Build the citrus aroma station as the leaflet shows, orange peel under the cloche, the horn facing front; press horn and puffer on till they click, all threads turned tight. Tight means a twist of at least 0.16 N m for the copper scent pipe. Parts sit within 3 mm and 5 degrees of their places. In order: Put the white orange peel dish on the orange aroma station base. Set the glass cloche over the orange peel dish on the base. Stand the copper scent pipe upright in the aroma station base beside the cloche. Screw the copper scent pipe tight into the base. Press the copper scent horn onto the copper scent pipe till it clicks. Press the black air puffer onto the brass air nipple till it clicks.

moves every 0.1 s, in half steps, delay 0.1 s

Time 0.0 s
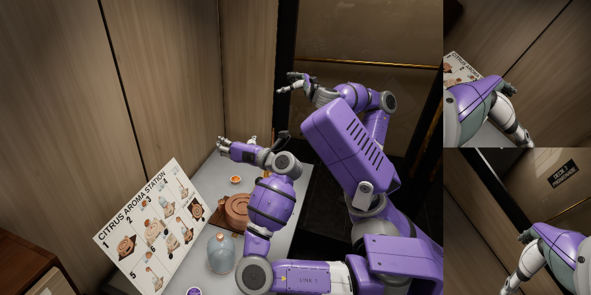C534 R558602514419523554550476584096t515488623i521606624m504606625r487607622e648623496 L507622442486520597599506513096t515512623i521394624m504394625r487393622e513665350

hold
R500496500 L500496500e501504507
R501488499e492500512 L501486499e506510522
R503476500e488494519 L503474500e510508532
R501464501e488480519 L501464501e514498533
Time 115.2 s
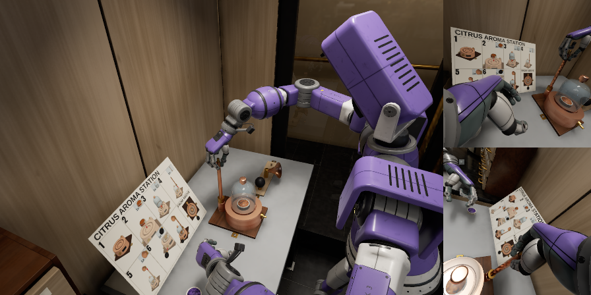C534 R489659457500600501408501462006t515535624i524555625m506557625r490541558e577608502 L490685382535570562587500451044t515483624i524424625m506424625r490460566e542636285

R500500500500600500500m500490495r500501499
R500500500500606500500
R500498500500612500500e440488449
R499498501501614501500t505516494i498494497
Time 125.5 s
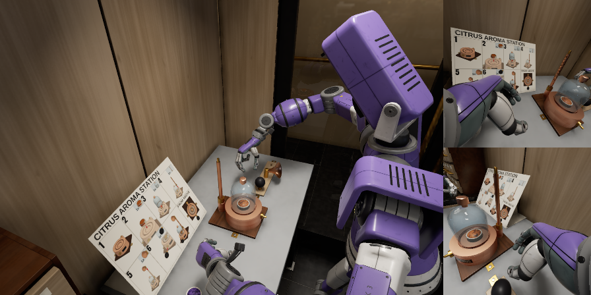C534 R520691491508590456401504489035t515522624i524573625m506572625r490540566e610623513 L490685382535570562587500451044t515483624i524424625m506424625r490460566e542636285

R564524553511462506500
R561522553511464506500
R558524550511466506500
R554520545510470505500
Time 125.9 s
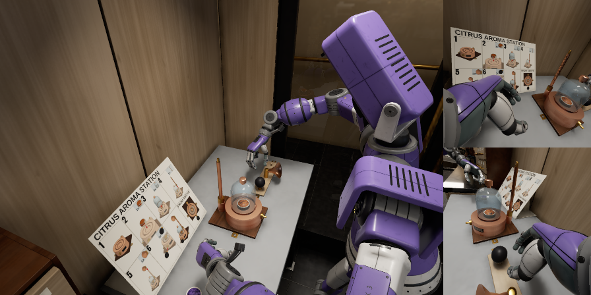C534 R535696504514594468408500461037t515521624i523573625m506573625r490540566e615626513 L490685382535570562587500451044t515483624i524424625m506424625r490460566e542636285

R541516533507476505500
R524510521504484502500
R511506509
R501500501
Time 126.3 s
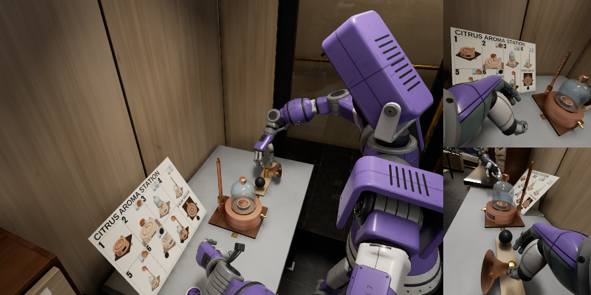C534 R543699510516595474415500447037t515521624i523573625m506573625r490540566e617627513 L490685382535570562587500451044t515483624i524424625m506424625r490460566e542636285

hold
hold
R500516500
R500532500e489508499
R500540500
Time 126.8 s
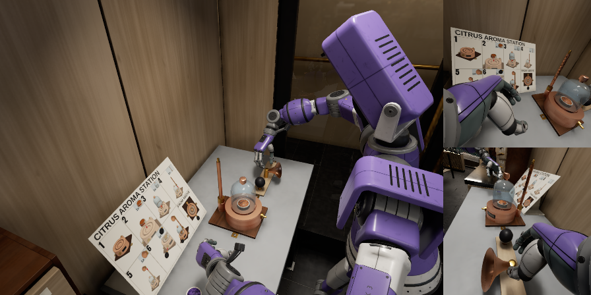C534 R543702510516595474415500447037t515521624i523573625m506573625r490540566e616627513 L490685382535570562587500451044t515483624i524424625m506424625r490460566e542636285

R499538501
R499534501
R500530500
R501520499
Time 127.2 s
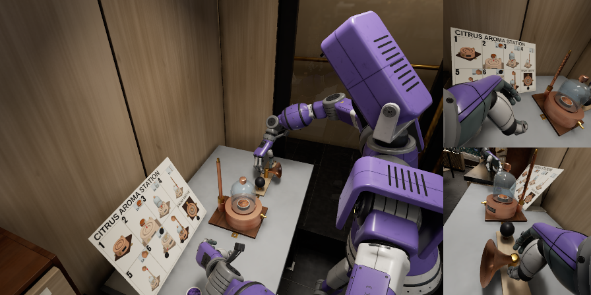C534 R543709510517595474415500447037t515521624i523573625m506573625r490540566e613631512 L490685382535570562587500451044t515483624i524424625m506424625r490460566e541636285

hold
hold
Rt500502500i500498500m500497500
Rt500504500i500495500m500495500
Rm500495500
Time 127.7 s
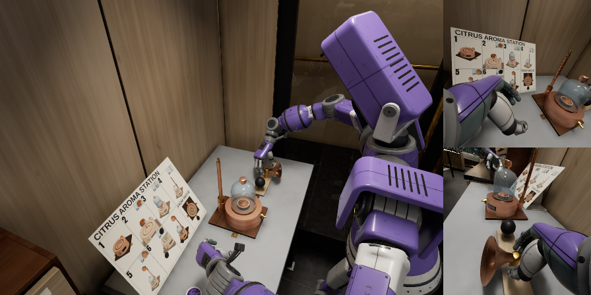C534 R543711510516595474415500447036t515521624i523573625m506572625r490540566e613632512 L490685382535570562587500451044t515483624i524424625m506424625r490460566e541636285

Rt500504500i500495500m500495500
Ri500495500m500495500
Rt499503500i500495500m500495500
Rt499503500i500495500m500495500
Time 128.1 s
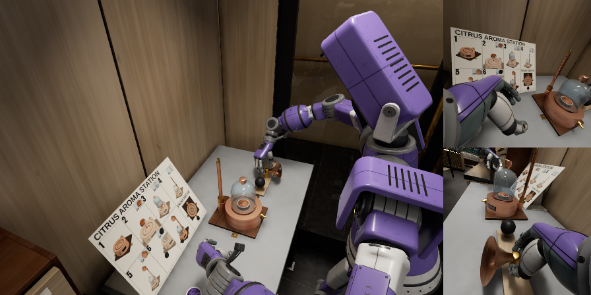C534 R543711510516595474415500447025t516526624i523566625m506566626r490540566e613632512 L490685382535570562587500451044t515483624i524424625m506424625r490460566e541636285

Rt500503500i500495500m500495500
Rt500503501i500495500m500494500
Rt500499500i500495500m500499499
Rt501507498i500497499m500496498r500500499
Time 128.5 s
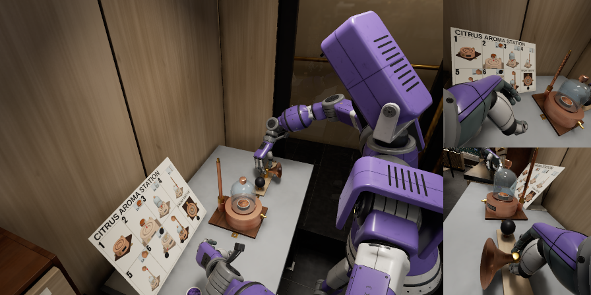C534 R543711510516595474415500447017t515528624i524561626m506561626r490540566e613632512 L490685382535570562587500451044t515483624i524424625m506424625r490460566e541636285

Rt502516495i499494497m500493496r500500497
Rt502519494i498493496m500491496
Rt501514496i499494498m500493497r500500497
Rr500500497
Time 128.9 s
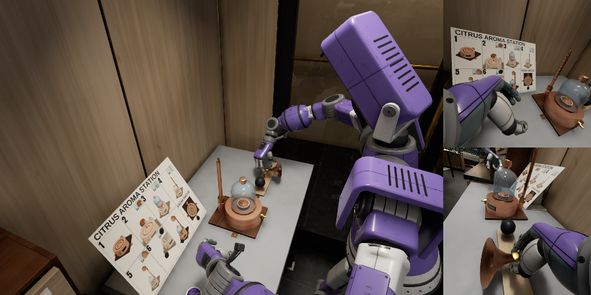C534 R543711510516595474415500447015t515530624i524560625m506560625r490540564e613632512 L490685382535570562587500451044t515483624i524424625m506424625r490460566e541636285

Rt501512497r500500497
Rr500500497
R500498500
R500484500r500501497
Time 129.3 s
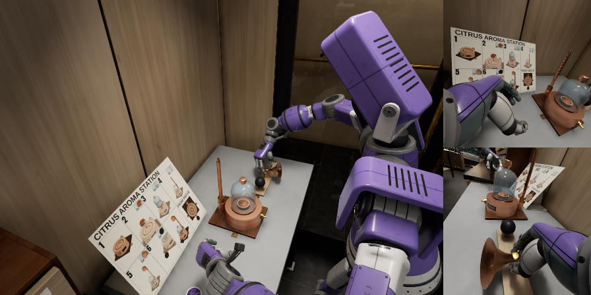C534 R543711510516595474415500447015t515530624i524560625m506560625r490540560e613632512 L490685382535570562587500451044t515483624i524424625m506424625r490460566e541636285

R500468500
R499458499
R495456494t502513496r500501499
R481450485t502515495i498492497m499492496
